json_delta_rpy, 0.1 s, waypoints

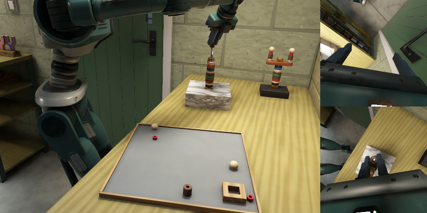R 571 33 251, -14 48 -87, 96 29 0, 18. L 330 350 305, 0 0 -100, 0 100 0, 110. Base. Camera 220 -1041 436, 11 91 -40, 99 -12 1

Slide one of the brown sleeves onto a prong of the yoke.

{"right": {"position": {"x": 0.4, "y": 0.0, "z": -4.6}, "rotation": {"roll": -0.1, "pitch": 0.1, "yaw": -0.1}, "grip": 0.00}, "left": {"position": {"x": 0.5, "y": 0.4, "z": 0.0}}, "base": {"forward": 0.1, "left": 0.4, "turn_left": 0.1}}
